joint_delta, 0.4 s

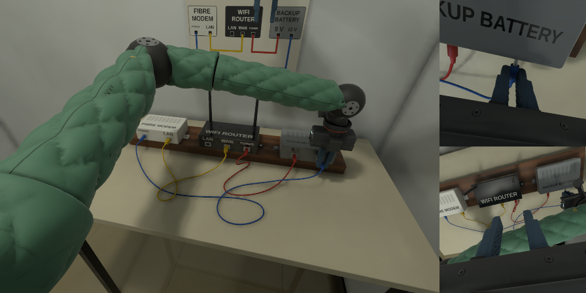R joints 125 5 -104 64 -54 96 -130, 832 145 443, 0 0 -100, 12 -99 0, 32. L joints 100 18 -102 98 98 -80 85, 736 -99 64, 0 0 -100, 12 -99 0, 10. Torso joints 507. Camera 147 30 501, 76 27 -59, 34 -94 0

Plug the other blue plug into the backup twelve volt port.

L498500501489500498490490
